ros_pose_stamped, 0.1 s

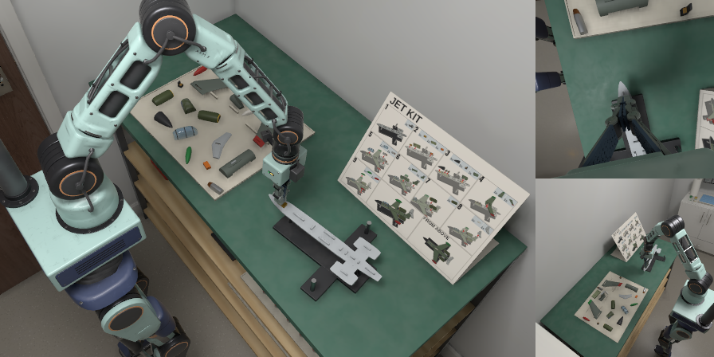R 446 -174 91, -1 4 -100, 99 16 -1, 0. Base. Camera -69 -756 1203, 38 47 -80, 78 -63 0
pose: {position: {x: 0.4465, y: -0.1738, z: 0.0907}, orientation: {x: -0.648, y: -0.761, z: -0.012, w: 0.019}}
gripper: {position: 0.0000}
base: {forward: 0.0000, left: 0.0000, turn_left: 0.000}

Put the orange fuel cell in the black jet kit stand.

pose: {position: {x: 0.4470, y: -0.1716, z: 0.0977}, orientation: {x: -0.648, y: -0.761, z: -0.012, w: 0.019}}
gripper: {position: 0.0230}
base: {forward: -0.0001, left: -0.0001, turn_left: 0.000}
